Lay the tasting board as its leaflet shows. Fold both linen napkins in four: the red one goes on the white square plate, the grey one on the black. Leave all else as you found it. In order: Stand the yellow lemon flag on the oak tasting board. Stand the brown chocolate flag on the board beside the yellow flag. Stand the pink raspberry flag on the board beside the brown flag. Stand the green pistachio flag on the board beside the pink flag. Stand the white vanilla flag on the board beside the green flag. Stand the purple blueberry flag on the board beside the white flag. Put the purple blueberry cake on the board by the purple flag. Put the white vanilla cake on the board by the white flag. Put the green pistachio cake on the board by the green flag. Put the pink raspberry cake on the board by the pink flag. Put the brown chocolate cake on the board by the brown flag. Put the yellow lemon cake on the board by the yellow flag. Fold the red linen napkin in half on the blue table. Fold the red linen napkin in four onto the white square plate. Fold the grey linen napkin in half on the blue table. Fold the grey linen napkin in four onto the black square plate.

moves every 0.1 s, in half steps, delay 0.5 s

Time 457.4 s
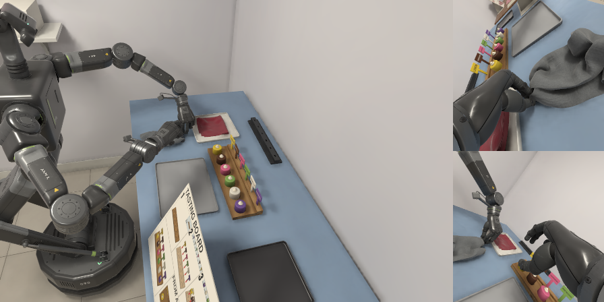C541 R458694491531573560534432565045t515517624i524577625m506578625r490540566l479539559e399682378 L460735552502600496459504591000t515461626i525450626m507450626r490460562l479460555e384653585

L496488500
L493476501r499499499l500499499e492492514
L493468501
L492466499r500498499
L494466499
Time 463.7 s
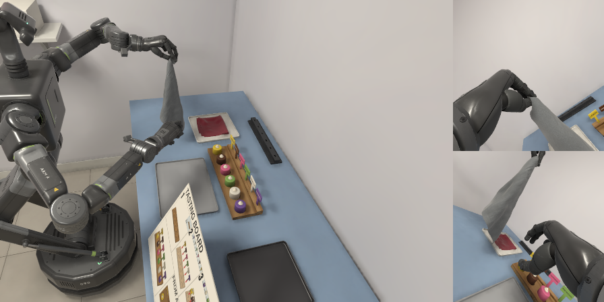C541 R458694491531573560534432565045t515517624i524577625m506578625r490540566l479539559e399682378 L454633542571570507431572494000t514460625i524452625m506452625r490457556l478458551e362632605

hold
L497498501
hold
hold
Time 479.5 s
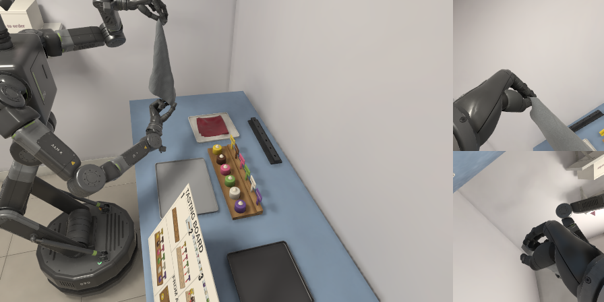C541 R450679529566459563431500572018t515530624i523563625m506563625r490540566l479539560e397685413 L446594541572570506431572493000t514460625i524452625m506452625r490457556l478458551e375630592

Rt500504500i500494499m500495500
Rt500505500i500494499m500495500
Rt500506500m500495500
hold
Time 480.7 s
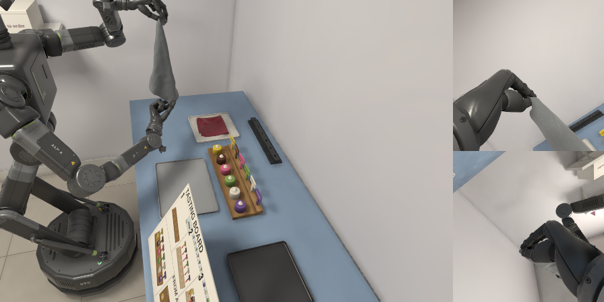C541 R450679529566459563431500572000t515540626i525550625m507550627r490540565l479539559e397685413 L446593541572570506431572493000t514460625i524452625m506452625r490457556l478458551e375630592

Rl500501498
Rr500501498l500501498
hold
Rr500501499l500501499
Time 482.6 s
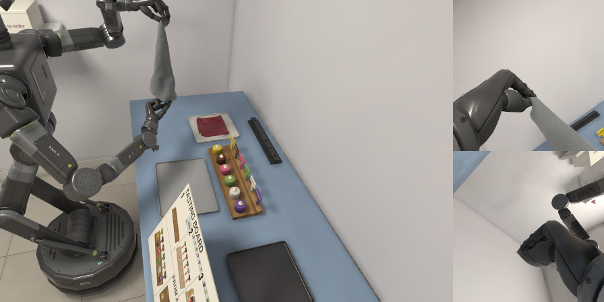C541 R447676526570469564430488571000t515542625i525548625m506550626r490543556l478542551e395685408 L448595542572570502430572498000t514460625i524452625m506452625r490457556l478458551e374633594

R471468481506496536500t505535481 L515512505501514503500
R471468483506496536500 L516512507500516500500
R472466483505498537500 L516512507500516500500
R474464484505498537500 L516514507500514500500e490506509
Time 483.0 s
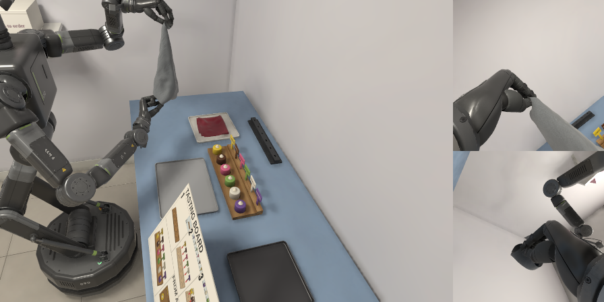C541 R441672523575483564434471569000t515543625i525548625m506550626r490543556l478542551e391685403 L451597543571570496430571503000t514460625i524452625m506451625r490457556l478458551e372636596

R476460485505496537500 L515512506500514500500
R478458486505496537500i493483492 L517512505500516500500
R479456488505498539500e484518512 L517512505500516500500
R481458489505498537500e484522521 L517512505500514500500
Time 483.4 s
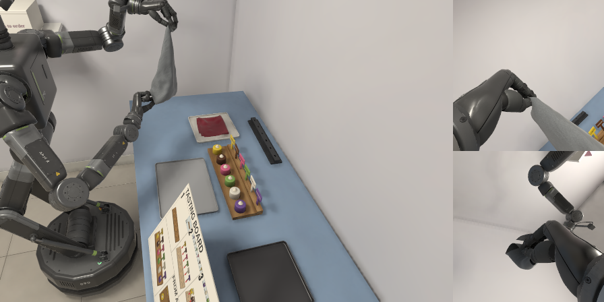C541 R436667519575499566442453567000t515543624i525548625m506550626r490543556l478542551e388686398 L454600544570571489430570511000t514460625i524452625m506451625r490457556l478458551e370638597

R483454490505498537500 L516512507500514500500
R484454493505496537500 L516512507500514500500
R485454494505496537500 L515512506500514500500
R488454493505498537500 L515512505499514502500
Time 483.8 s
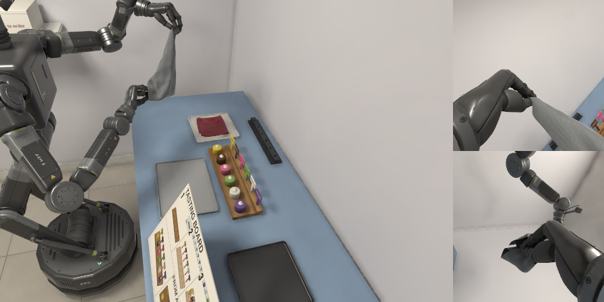C541 R431660516572518567456437564000t515544624i525549625m506550627r490543556l478542551e385687397 L458603545568571482431570519000t514460625i524452625m506451625r490457556l478458551e368640599

R490456493504498535500 L515510505500514500500
R491456496505498533500 L514510504502514501500
R491456496505498533500 L514510504502514501500
R493460497504498530500 L514508504500512500500
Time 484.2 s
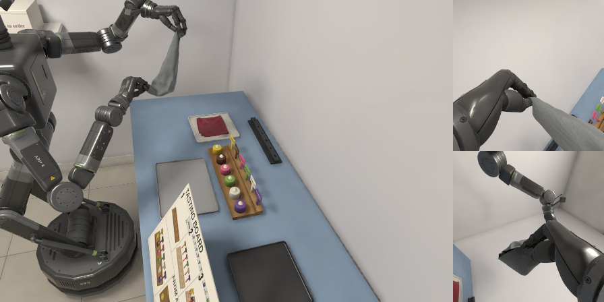C541 R427652514563534570474425561000t515544624i525548625m506548626r490543556l478542551e383691402 L462606546565572475433570526000t514460625i524452625m506451625r490457556l478458551e368641599

R493460497502498529500 L514508504500512500500
R493462497503498528500 L512508503500510500500
R493466497504498526500 L509508504500510500500
R495470498503498523500 L507506503500508500500
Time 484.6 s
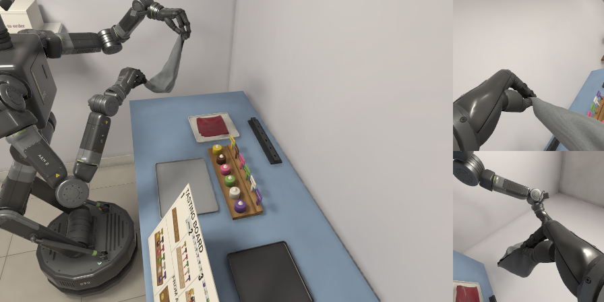C541 R425644513551546572493418557000t515544624i525548625m506548626r490543556l478542551e386692409 L466609547562572469435569533000t514460625i524452625m506451625r490457556l478458551e368642598

R495472496503498519500 L506506501500508500500
R495478496502498514500e513492521 L504504500500506500500
Re505498513 L503502499
hold
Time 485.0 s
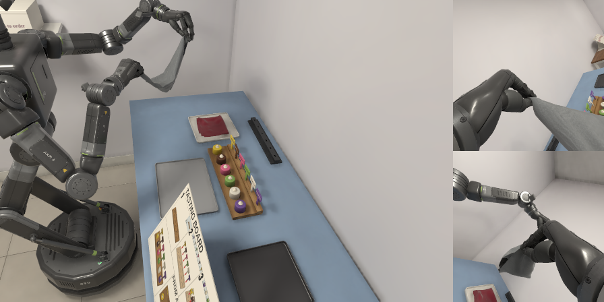C541 R423636513540555574510417556000t515545624i525548625m506548626r490543556l478542551e392690416 L469612548559573464438569538000t514460625i524452625m506451625r490457556l478458551e370642596

R498498499
hold
hold
hold
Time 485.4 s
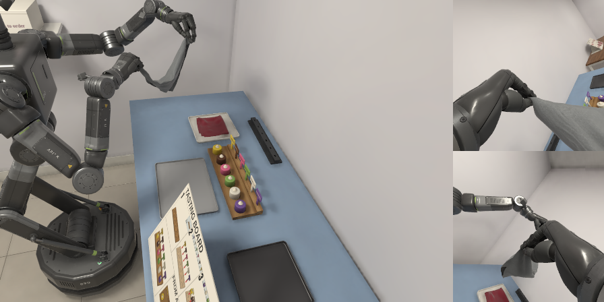C541 R422631513531558576521419554000t515545624i525548625m506548626r490543556l478542551e396688420 L471613549556573461440569541000t514460625i524452625m506451625r490457556l478458551e371643595

hold
L499496497
hold
hold
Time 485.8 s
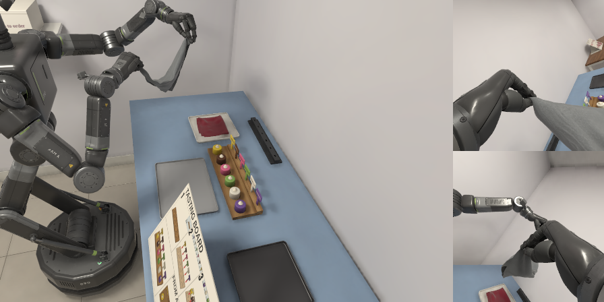C541 R422631513530558576521419554000t515545624i525548625m506548626r490543556l478542551e396688421 L471613549556573461440569541000t514460625i524452625m506451625r490457556l478458551e372643595

hold
hold
hold
hold
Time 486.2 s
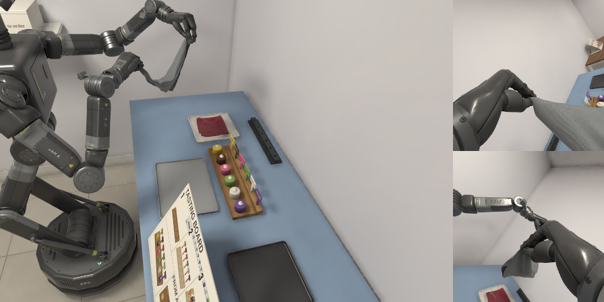C541 R422631513530558576521419554000t515545624i525548625m506548626r490543556l478542551e396688421 L471613549556573461440569541000t514460625i524452625m506451625r490457556l478458551e372643595

hold
R503498499501504507500 L493510506
R506498501503506512500 L488522512499502497500
R507498503504508515500 L486534518497502497500
R509498504503508517500 L485536520495504496500
R511498505503510517500 L484542521495504496500
R514498504505512519500 L483544523496504494500
R514500504506512522500 L482550525496502494500e467540511
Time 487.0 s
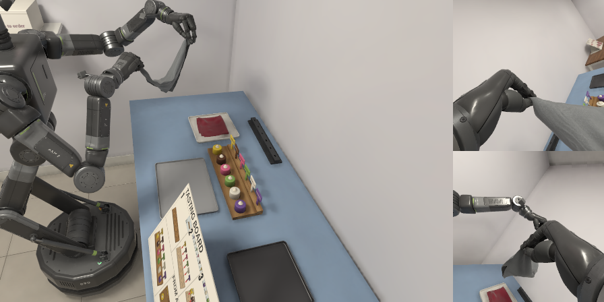C541 R423631513530559575525419553000t515545624i525548625m506548626r490543556l478542551e396688422 L471615549556573461440569541000t514460625i524452625m506451625r490457556l478458551e371643595

R514500504506512522500e503496517 L482552527494502493500e465540511
R514500504505514524500e512488503 L479554528494504493500
R516498503505514524500e517484497 L479556528494504493500
R516498503505514524500e518484499 L481556529496504494500
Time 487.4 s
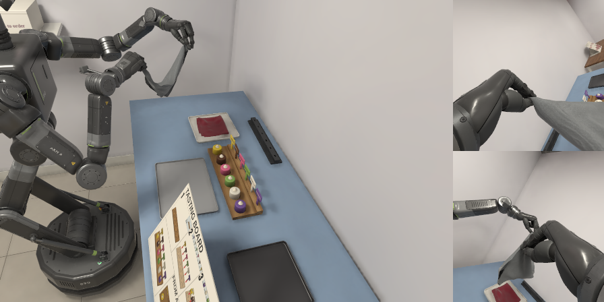C541 R425631514527560575537421549000t515545624i525548625m506548626r490543556l478542551e395689426 L468623554558569457444572541000t514460625i524452625m506451625r490457556l478458551e366650597

R516500503506514522500e514490508 L482556527496504494500
R516500503507514525500e514488508 L482554527494504493500
R514498504507512523500e515486505 L480552526494504493500
R514498504506512522500e515486506 L482550525496504494500
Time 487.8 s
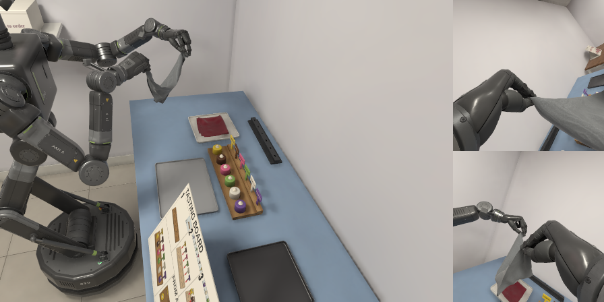C541 R428632515524561575555427542000t515545624i525548625m506548626r490543556l478542551e396688430 L464634560560565453448576539000t514460625i524452625m506451626r490457556l478458551e359659599

R514500502504512521500e515486505 L483548523496502494500
R513498501505510519500e516482498 L484544521496502494500
R511498500503510517500e513486501 L486540518495502496500
R508498501504508515500e509490504 L487534514497504497500
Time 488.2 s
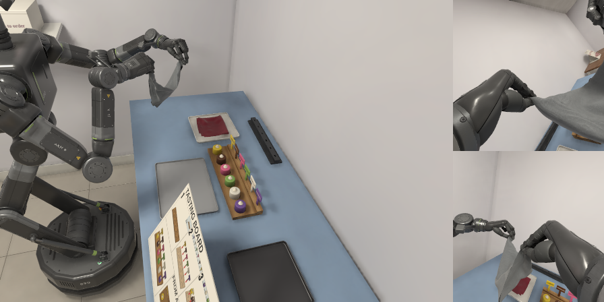C541 R432632517520562576570437533000t515545624i525548625m506548626r490543556l478542551e399686431 L461646566562560450453580537000t514460625i524452625m506451625r490457556l478458551e352668598

R506500501503508512500e509490504 L490528513
R504498500501504507500 L492514508499502497500
hold
L497498497500500500500
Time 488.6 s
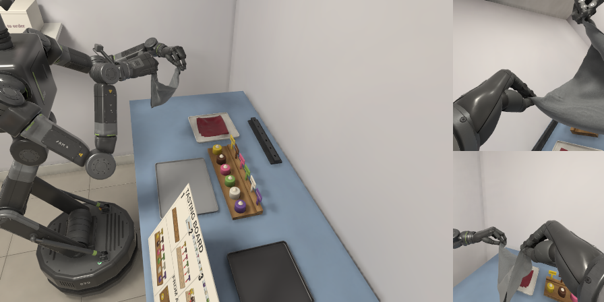C541 R435632518517562576580446525000t515545624i525548625m506548626r490543556l478542551e402682431 L458656571564556447457583536000t514460625i524452625m506451625r490457556l478458551e348675596

hold
hold
L499498497
R498500495
